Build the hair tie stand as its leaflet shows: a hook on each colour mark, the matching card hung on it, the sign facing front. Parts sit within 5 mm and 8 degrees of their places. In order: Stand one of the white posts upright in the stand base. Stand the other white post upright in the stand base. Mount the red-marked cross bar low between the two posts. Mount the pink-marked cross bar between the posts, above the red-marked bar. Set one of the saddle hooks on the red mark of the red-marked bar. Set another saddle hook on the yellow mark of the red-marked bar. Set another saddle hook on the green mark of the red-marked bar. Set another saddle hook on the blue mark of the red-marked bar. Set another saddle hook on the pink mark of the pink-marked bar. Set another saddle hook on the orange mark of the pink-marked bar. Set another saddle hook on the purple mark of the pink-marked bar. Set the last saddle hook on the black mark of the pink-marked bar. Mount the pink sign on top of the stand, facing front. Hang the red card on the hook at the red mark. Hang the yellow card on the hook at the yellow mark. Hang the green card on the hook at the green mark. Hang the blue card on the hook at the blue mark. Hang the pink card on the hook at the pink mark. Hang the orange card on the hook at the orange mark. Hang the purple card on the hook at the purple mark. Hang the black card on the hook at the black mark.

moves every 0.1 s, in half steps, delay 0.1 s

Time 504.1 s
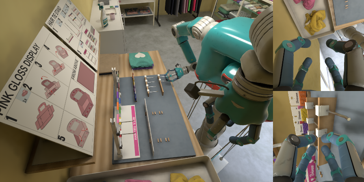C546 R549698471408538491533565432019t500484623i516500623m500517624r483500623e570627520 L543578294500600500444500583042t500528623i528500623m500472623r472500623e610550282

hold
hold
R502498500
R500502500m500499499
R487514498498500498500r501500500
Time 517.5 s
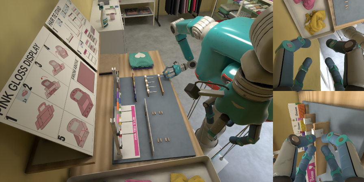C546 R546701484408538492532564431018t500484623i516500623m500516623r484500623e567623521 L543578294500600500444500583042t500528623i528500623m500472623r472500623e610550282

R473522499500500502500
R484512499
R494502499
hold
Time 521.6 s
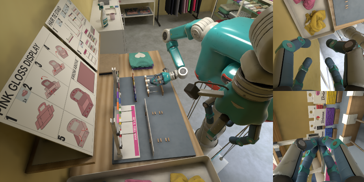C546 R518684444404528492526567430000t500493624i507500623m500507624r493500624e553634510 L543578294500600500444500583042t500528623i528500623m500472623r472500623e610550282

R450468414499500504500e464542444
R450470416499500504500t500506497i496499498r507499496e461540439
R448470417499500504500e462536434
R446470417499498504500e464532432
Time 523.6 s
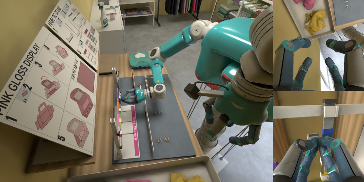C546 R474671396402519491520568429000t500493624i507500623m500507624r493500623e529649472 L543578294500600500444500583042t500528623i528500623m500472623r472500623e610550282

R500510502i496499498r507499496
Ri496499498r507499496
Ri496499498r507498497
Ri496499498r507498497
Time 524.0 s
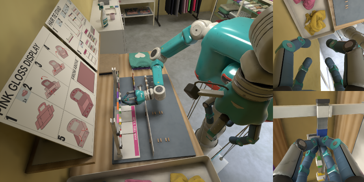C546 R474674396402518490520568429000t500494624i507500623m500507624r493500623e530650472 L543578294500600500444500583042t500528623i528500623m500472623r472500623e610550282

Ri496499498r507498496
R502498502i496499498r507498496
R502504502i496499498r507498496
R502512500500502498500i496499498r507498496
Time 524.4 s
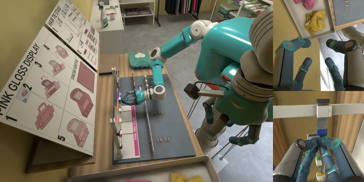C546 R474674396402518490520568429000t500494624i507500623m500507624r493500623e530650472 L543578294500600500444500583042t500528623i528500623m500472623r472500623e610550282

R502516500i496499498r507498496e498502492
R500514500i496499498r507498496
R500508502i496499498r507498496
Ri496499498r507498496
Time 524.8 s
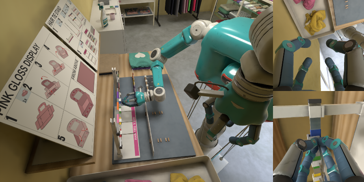C546 R474677396402519491520568429000t500494624i507500623m500507624r493500623e530650471 L543578294500600500444500583042t500528623i528500623m500472623r472500623e610550282

Ri496499498r507498496
Ri496499498r507498496
Rt500505498i497499499m500494497r505499498
Rt500502499i499500499m500498499r502500499
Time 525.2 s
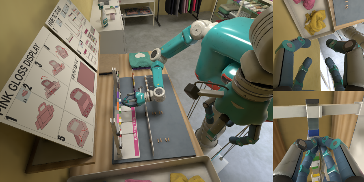C546 R474678396402519491520568429000t500493624i507500623m500507624r493500623e530651471 L543578294500600500444500583042t500528623i528500623m500472623r472500623e610550282

Rt500499500i501500500m500501500r499500500
Rt500498500i502500500m500502500r498500500
Rt500497500i503500500m500503500r497500500
Rt500496500i505500500m500504500r496500500
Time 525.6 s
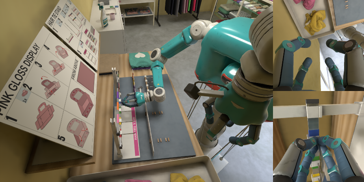C546 R474678396402519491520568429004t500491624i509500623m500508624r491500624e530651471 L543578294500600500444500583042t500528623i528500623m500472623r472500623e610550282

Rt500492500i508500500m500508500r493500500
Rt500494499i506500500m500507499
hold
hold
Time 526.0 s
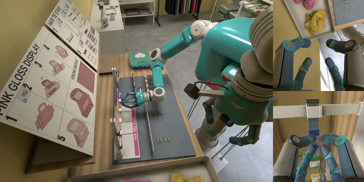C546 R474678396402519491520568429017t500484624i515500623m500515623r485500624e530651471 L543578294500600500444500583042t500528623i528500623m500472623r472500623e610550282

Rm500501500
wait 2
R519494502
R540490504
R562486506
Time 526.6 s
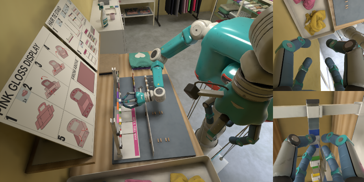C546 R476677396402519491520568429019t500484623i516500623m500516623r484500624e531651471 L543578294500600500444500583042t500528623i528500623m500472623r472500623e610550282

R576484511502500500500
R581488524501500494500
R578498541502500487500
R571506559502500481500
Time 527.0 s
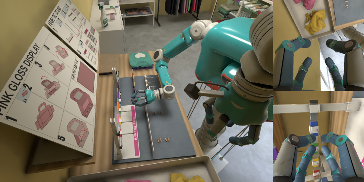C546 R491675399403522491522568430019t500484623i516500623m500516623r484500624e536653475 L543578294500600500444500583042t500528623i528500623m500472623r472500623e610550282

R566514572501500477500e528480566
R559516580501500475500e525468572
R556518582503500475500e526462576
R554522583503500477500e525454574
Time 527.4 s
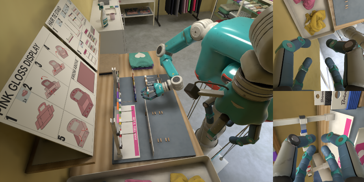C546 R505678413408537491533564431019t500484623i516500623m500516623r484500624e542650489 L543578294500600500444500583042t500528623i528500623m500472623r472500623e610550282

R550524584503500477500
R547528582501500475500
R547536578501500475500
R540546565501500477500
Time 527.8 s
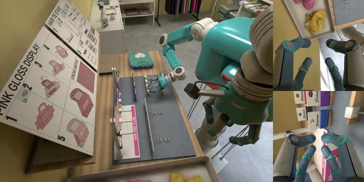C546 R516684431416554492544558432019t500484623i516500623m500516623r484500624e548638505 L543578294500600500444500583042t500528623i528500623m500472623r472500623e610550282

R531554551502500481500
R518550529
R507538513501500496500
R501520504
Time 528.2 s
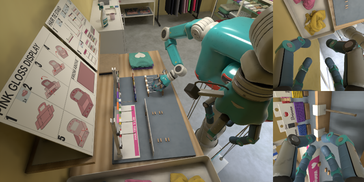C546 R523696442424564492552553433019t500484623i516500623m500516623r484500624e551631511 L543578294500600500444500583042t500528623i528500623m500472623r472500623e610550282

hold
hold
hold
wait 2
R500498498
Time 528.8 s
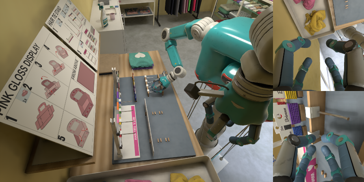C546 R523698443425565492552552433019t500484623i516500623m500516623r484500624e552632511 L543578294500600500444500583042t500528623i528500623m500472623r472500623e610550282

hold
hold
hold
R494512499500498500500m500499500
R485524499500498498500
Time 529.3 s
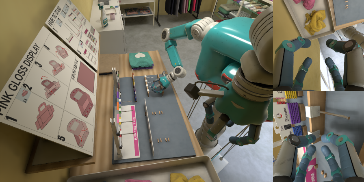C546 R523699442425565492552553433019t500484623i516500623m500516623r484500624e552632511 L543578294500600500444500583042t500528623i528500623m500472623r472500623e610550282

R484526499
R485522499500500498500
R492512500
hold
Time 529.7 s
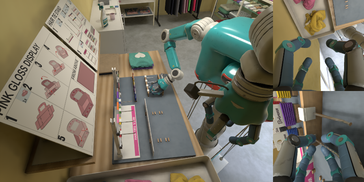C546 R520704442425566492553552433018t500484623i516500623m500516623r484500624e551634509 L543578294500600500444500583042t500528623i528500623m500472623r472500623e610550282

hold
Rt500504500i496500500m500496500r505500499
Rt500505500i495500500m500495500r506500499
Rt500505500i495500500m500495500r506500500
Rt500505500i494500500m500495500r505500500
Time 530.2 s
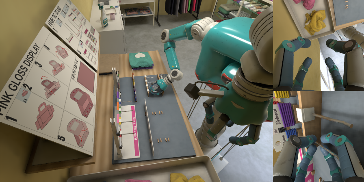C546 R519705442426566492554552433013t500487623i514500623m500513623r487500623e550634509 L543578294500600500444500583042t500528623i528500623m500472623r472500623e610550282

Rt500505500i494500500m500495500r505500500
Rt500505500i494500500m500495500r506500500
Rt500505500i493500500m500494500r506500500
Rt500503498i494500497m500495497r505500497
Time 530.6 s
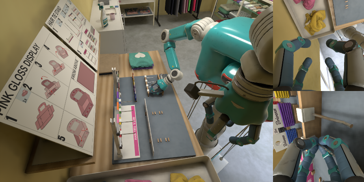C546 R520705442426566492554552433004t500492624i509500624m500509624r492500624e550634509 L543578294500600500444500583042t500528623i528500623m500472623r472500623e610550282

Rt500506496i489500493m500490493r509500493
Rm500489493r510500493
Rt500505497i491500494m500491495r509500495
hold
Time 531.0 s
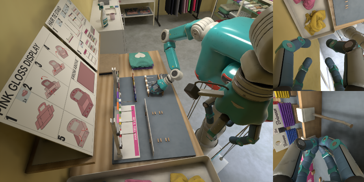C546 R520705442426566492553552433001t500493623i507500624m500508623r493500623e550634509 L543578294500600500444500583042t500528623i528500623m500472623r472500623e610550282

Rr508500496
hold
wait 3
R500500500
hold
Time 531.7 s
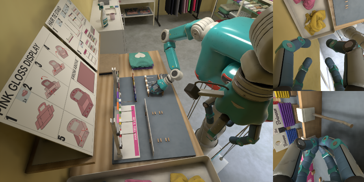C546 R519705442426566492553552433001t500493623i507500623m500508623r493500623e550634509 L543578294500600500444500583042t500528623i528500623m500472623r472500623e610550282

R502500502
hold
hold
R502492500501500506500
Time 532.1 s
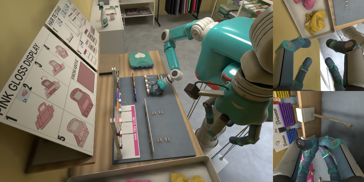C546 R520705442425566492553552433001t500493623i507500623m500508623r493500623e551634509 L543578294500600500444500583042t500528623i528500623m500472623r472500623e610550282

R502484500500500512500
R502478502497500515500
R504476501497500517500
R504476499498500519500
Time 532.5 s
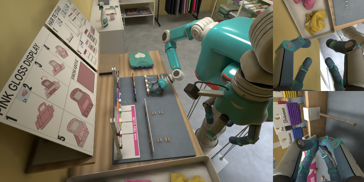C546 R519702442420559491549556433001t500493623i507500623m500508623r493500623e552635509 L543578294500600500444500583042t500528623i528500623m500472623r472500623e610550282

R504476499498500519500
R504478501499500516500
R504482501499500515500t500503498i494500496r507500496
R502488502t500502498i495500497m500493496r505500497
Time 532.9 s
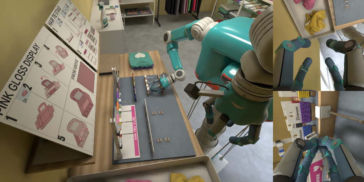C546 R520697442413548491541561432000t500494623i507500623m500508623r493500623e555637510 L543578294500600500444500583042t500528623i528500623m500472623r472500623e610550282

Rt500502499
hold
Ri495500498m500494497
R500496498
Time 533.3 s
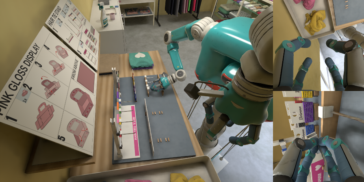C546 R520696442412546491540561432001t500493623i507500623m500507623r493500623e556637510 L543578294500600500444500583042t500528623i528500623m500472623r472500623e610550282

R497488484498500500500
R491478465496500503500e487516484
R484464444495500503500
R481454428493500504500
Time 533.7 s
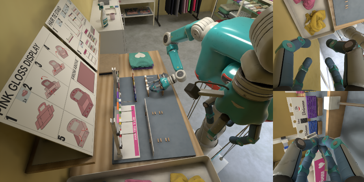C546 R518693437411545490539561431001t500493623i507500623m500507623r493500623e555638508 L543578294500600500444500583042t500528623i528500623m500472623r472500623e610550282

R482448420491500504500
R483446416491500504500
R483444416491500504500
R482444414491500504500
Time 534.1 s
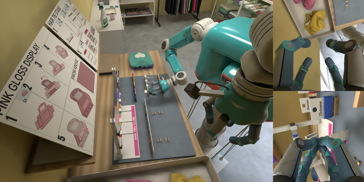C546 R514682419410542487537557427001t500493623i507500623m500507623r493500623e551647499 L543578294500600500444500583042t500528623i528500623m500472623r472500623e610550282

R482444414491500504500e472540422
R482444414489500504500e469534417
R485444415489500504500
R483444416491500504500
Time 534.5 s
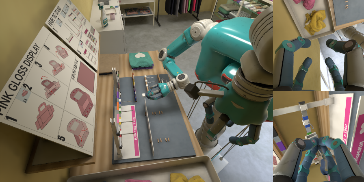C546 R510670400409538484535552422001t500493623i507500623m500507623r493500623e545656482 L543578294500600500444500583042t500528623i528500623m500472623r472500623e610550282

R483444416491500504500
R482444414491500504500e497524407
R480444414491498504500e501518406
R481444416489498504500
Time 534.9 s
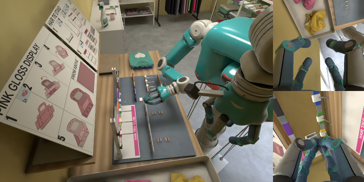C546 R506658382408534482534548419001t500493623i507500623m500507623r493500623e542661462 L543578294500600500444500583042t500528623i528500623m500472623r472500623e610550282

R479444417489498504500
R477446417490500502500
R474446415490500502500
R471446418489498504500
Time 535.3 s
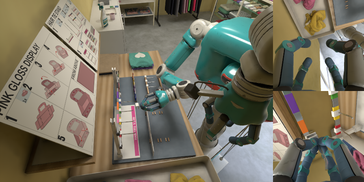C546 R501647363407531479533542416001t500493623i507500623m500507623r493500623e538661442 L543578294500600500444500583042t500528623i528500623m500472623r472500623e610550282

R464452424489498504500
R458460433491498504500
R448476454t500504498
R442494475i493500497r506500497
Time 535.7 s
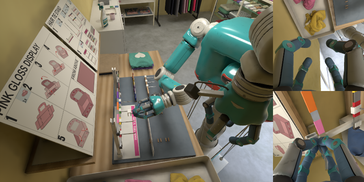C546 R492638347407526476533537413001t500493623i507500623m500507623r493500623e534655426 L543578294500600500444500583042t500528623i528500623m500472623r472500623e610550282

R447502490498500500500t500505497i493500496m500493496r507500496
R460502496m500492496
R480500500
hold
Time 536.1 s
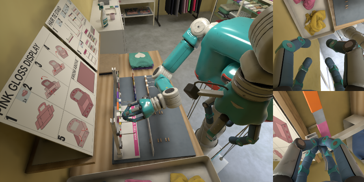C546 R481638344406526476533536413000t500494622i507500623m500507623r493500623e531651424 L543578294500600500444500583042t500528623i528500623m500472623r472500623e610550282

hold
hold
hold
R500500500504502501500
R500502500509502502500
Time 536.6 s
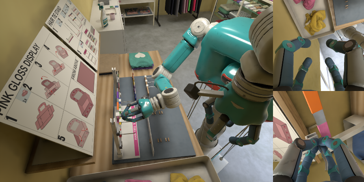C546 R481639345406526476533537413000t500494622i507500623m500507623r493500623e530651425 L543578294500600500444500583042t500528623i528500623m500472623r472500623e610550282

R500502500509502502500
R500504502509504502500
R500508502
R500510500
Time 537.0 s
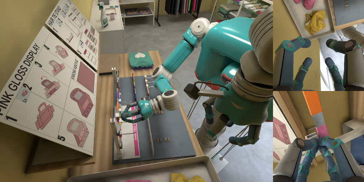C546 R481640345406526480530543415000t500494622i507500623m500507623r493500623e530650423 L543578294500600500444500583042t500528623i528500623m500472623r472500623e610550282

R500506502
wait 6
R502496502
hold
hold
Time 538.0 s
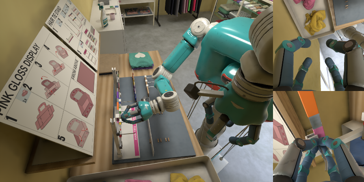C546 R480642345406526480530543415000t500494622i507500623m500507623r493500623e531651424 L543578294500600500444500583042t500528623i528500623m500472623r472500623e610550282

R502504502
R502512500502500500500
R500516500i494500497m500491495
R500516502
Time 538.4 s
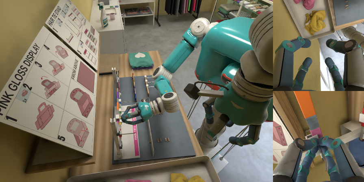C546 R480644344406526480530544415000t500494622i507500623m500507623r493500623e531651424 L543578294500600500444500583042t500528623i528500623m500472623r472500623e610550282

R502508502
hold
hold
hold
Rt500503498i495500497m500494496r505500497
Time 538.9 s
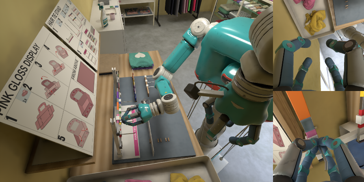C546 R480646345406526480530544415000t500494622i507500623m500507623r494500623e531652424 L543578294500600500444500583042t500528623i528500623m500472623r472500623e610550282

Rt500501499i498500499m500498499r502500499
Rt500499500i501500500m500501500r499500500
Rt500498500i502500500m500502500r498500500
Rt500497500i503500500m500503500r497500500
